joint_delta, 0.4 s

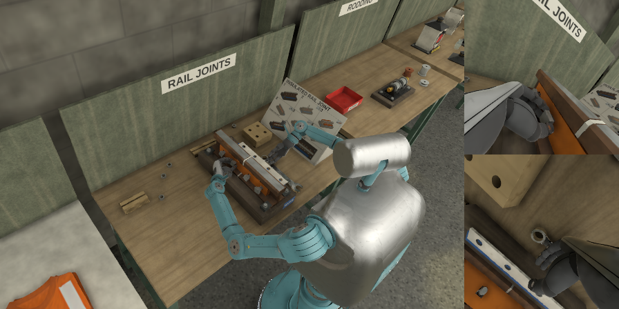R joints 55 30 -44 51 101 -78 90, 568 -162 73, -1 100 -5, 0 -5 -100, 30, tips 15 24 125, 24 69 125, 7 69 125. L joints 41 16 -27 68 87 -38 14, 622 49 117, 0 -94 -34, -100 0 -1, 20, tips 15 -28 124, 24 -62 126, 6 -63 125. Torso joints 309. Base. Camera -119 795 1329, 48 -48 -74, -64 -77 8

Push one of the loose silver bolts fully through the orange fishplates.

R500500500499500500499499t500501500i500500500m500500500 L497494507492511502473485t503478493i498513496m500510496 B500500500
